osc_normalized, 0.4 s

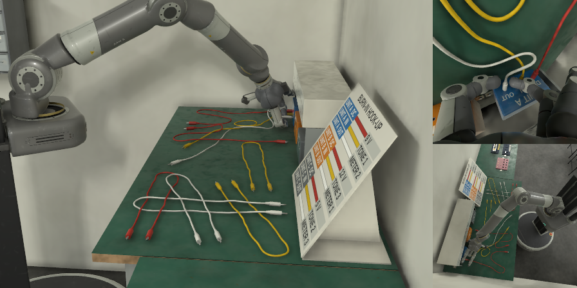R 874 9 20, 57 10 -81, 49 75 44, 15, tips 0 -20 158, 30 125 157, 0 19 160, -30 120 161. Base. Camera -118 -1392 560, 43 83 -35, 89 -46 0

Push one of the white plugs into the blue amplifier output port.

[-0.013, 0.018, 0.009, -0.005, -0.007, 0.008, 0.78, 0.000, 0.013, -0.005, 0.000, 0.000, 0.000, 0.000, -0.026, -0.007, 0.000, -0.008, 0.007, -0.001, 0.000, 0.002]
